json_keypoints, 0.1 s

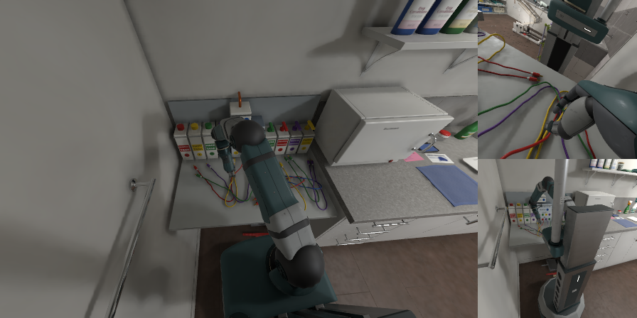R 534 98 941, 9 -28 -96, -98 13 -13, 10, tips 15 29 124, 15 65 125, 6 44 74. Base. Head -10 49. Camera 17 160 1661, 64 -11 -76, -17 -99 0
{"arm": {"points": [523.1, 131.1, 1056.0, 548.8, 96.0, 943.1, 519.0, 100.0, 939.2], "thumb": [15.2, 29.0, 124.0], "index": [15.3, 64.6, 125.5], "middle": [6.0, 43.9, 74.5]}, "base": [0.0, 0.0, 0.000], "head": [-0.169, 0.861]}

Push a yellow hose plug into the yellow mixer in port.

{"arm": {"points": [524.6, 137.9, 1058.5, 567.6, 93.9, 954.2, 538.0, 103.2, 943.3], "thumb": [15.4, 27.1, 124.0], "index": [14.8, 66.5, 125.5], "middle": [5.7, 43.8, 73.9]}, "head": [-0.171, 0.861]}
